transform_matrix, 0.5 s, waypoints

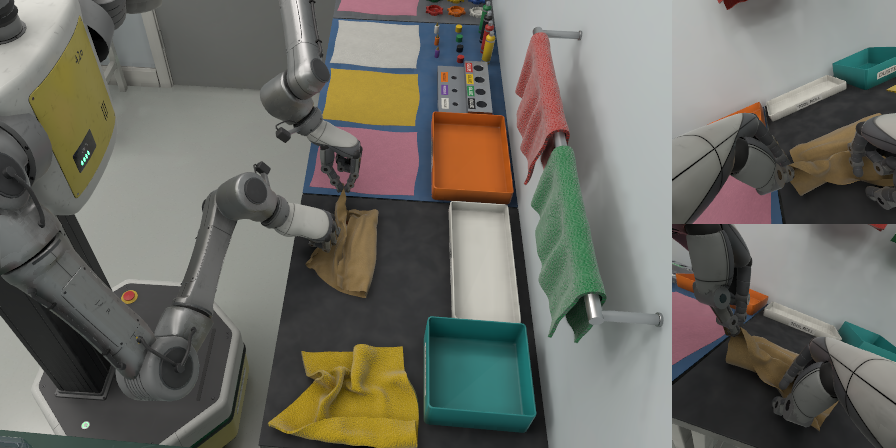R 514 41 17, 13 25 -96, 99 -12 10, 4, tips 16 37 133, 17 66 134, 7 47 74, -11 45 65. L 552 144 73, 7 -24 -97, -100 -2 -7, 0, tips 18 -45 133, 18 -58 135, 7 -49 68, -11 -47 60. Base. Camera 608 -766 1036, -5 64 -77, 100 7 0
right matrix: 0.092 0.987 0.129 0.514 0.962 -0.122 0.245 0.041 0.258 0.102 -0.961 0.017; gripper: 0.004; thumb: 0.016 0.037 0.133; index: 0.017 0.066 0.134; middle: 0.007 0.047 0.074; ring: -0.011 0.045 0.065
left matrix: 0.005 -0.998 0.070 0.552 -0.970 -0.022 -0.242 0.144 0.242 -0.066 -0.968 0.073; gripper: 0.000; thumb: 0.018 -0.045 0.133; index: 0.018 -0.058 0.135; middle: 0.007 -0.049 0.068; ring: -0.011 -0.047 0.060
base: 0.000 0.000 0.000

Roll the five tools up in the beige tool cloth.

right matrix: 0.097 0.989 0.111 0.518 0.962 -0.122 0.243 0.041 0.254 0.084 -0.964 0.016; gripper: 0.000; thumb: 0.016 0.040 0.133; index: 0.017 0.064 0.134; middle: 0.007 0.047 0.073; ring: -0.011 0.045 0.064
left matrix: 0.005 -0.998 0.070 0.552 -0.970 -0.022 -0.241 0.144 0.242 -0.066 -0.968 0.073; thumb: 0.019 -0.060 0.127; index: 0.021 -0.041 0.127; ring: -0.011 -0.046 0.061
